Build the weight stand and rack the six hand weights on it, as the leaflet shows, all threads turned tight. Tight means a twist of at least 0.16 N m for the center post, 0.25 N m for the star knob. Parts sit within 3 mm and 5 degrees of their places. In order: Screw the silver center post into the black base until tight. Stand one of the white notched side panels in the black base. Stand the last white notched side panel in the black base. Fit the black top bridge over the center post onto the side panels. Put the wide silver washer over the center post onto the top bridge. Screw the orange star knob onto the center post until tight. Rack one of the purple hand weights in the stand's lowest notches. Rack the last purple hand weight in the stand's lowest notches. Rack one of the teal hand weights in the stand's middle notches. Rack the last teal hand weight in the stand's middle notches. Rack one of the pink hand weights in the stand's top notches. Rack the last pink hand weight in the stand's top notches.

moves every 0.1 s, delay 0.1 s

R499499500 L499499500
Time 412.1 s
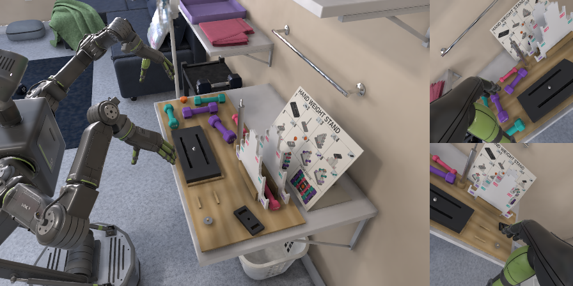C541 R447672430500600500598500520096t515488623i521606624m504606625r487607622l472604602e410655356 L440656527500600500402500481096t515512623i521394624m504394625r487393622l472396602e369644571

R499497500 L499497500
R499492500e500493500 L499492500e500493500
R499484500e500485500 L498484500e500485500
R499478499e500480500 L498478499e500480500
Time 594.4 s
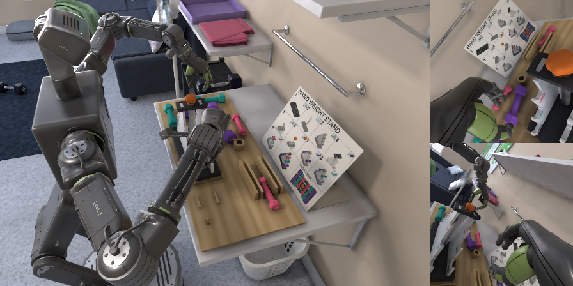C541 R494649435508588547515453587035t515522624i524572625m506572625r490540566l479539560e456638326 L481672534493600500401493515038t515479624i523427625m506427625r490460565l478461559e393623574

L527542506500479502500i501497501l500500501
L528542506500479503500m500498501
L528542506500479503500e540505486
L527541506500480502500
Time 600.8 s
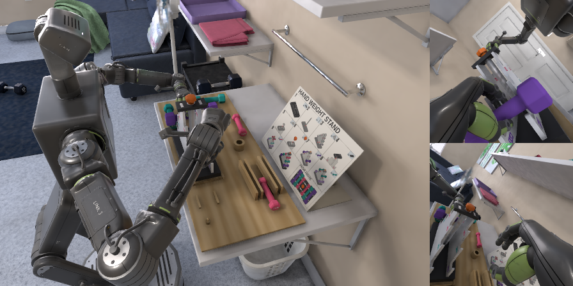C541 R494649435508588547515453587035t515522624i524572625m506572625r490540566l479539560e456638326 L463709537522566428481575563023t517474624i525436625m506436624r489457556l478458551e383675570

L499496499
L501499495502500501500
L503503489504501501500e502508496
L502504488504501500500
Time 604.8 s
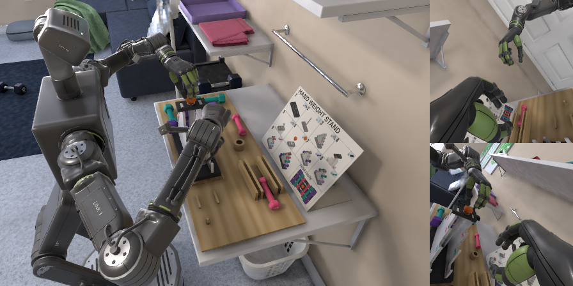C541 R494645435508588547515453587035t515522624i524572625m506572625r490540566l479539560e457637326 L474649485532589467439546564033t515478624i524429625m506430625r490459565l479461559e406652573

hold
hold
hold
hold
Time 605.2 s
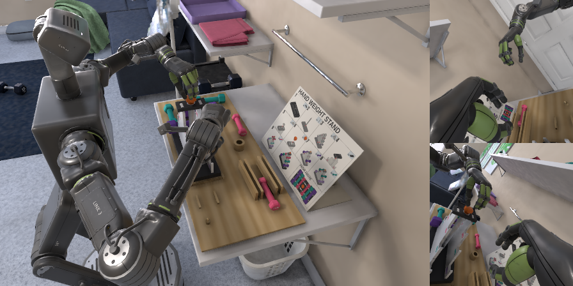C541 R494645435508588547515453587035t515522624i524572625m506572625r490540566l479539560e457637326 L474649484533589467438547563033t515478624i524429625m506430625r490459565l479461559e406652573

R499499501 L499500501
hold
hold
hold
B500502501
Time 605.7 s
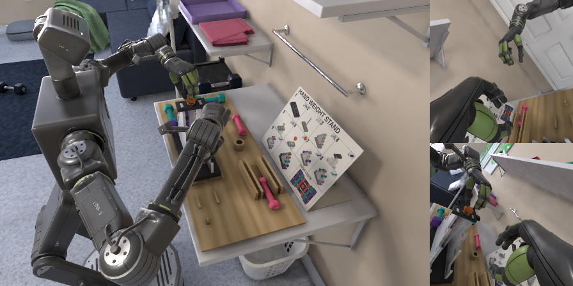C541 R494645435508588547515453587035t515522624i524572625m506572625r490540566l479539560e457637326 L474649485532589467438547563033t515478624i524429625m506430625r490459565l479461559e406652573

B500508503
B499517507
B499526511
B498535514
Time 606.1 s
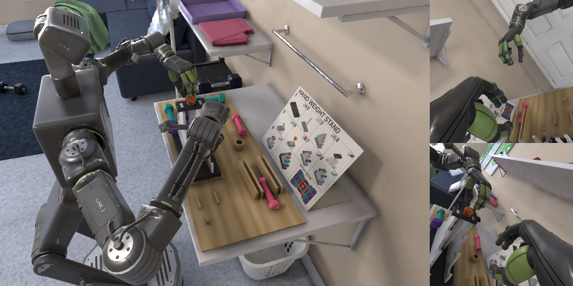C541 R493645438507588547514452587035t515522624i524572625m506572625r490540566l479539560e457637330 L473649487533589468438546563033t515478624i524429625m506430625r490459565l479461559e403652576

B498543517
B498549519
B497554522
B496558523
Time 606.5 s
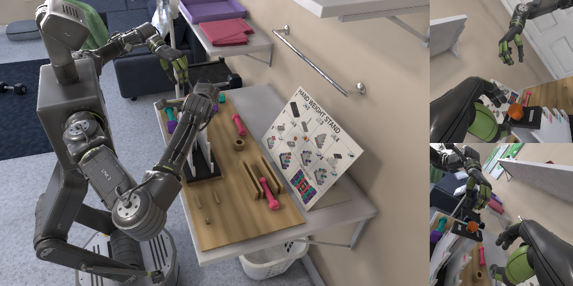C541 R485645466504588547508453588035t515522624i524572625m506572625r490540566l479539560e457636352 L462649514535589469434546559033t515478624i524429625m506430625r490459565l479461559e390652594

B496561525
R497498501 B497562525
B497562526
B496561525
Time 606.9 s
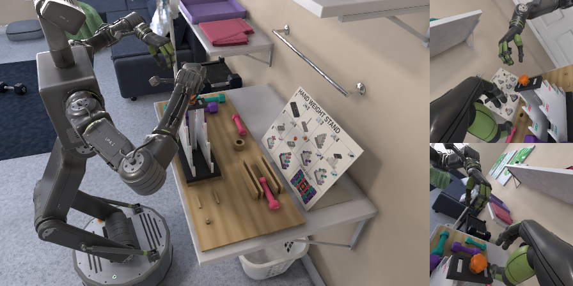C541 R473645498501588547502453588035t515522624i524572625m506572625r490540566l479539560e453637382 L446649545537589472430547554033t515478624i524429625m506430625r490459565l479461559e369652619

B496558523
B497554521
B498548520
B498541517
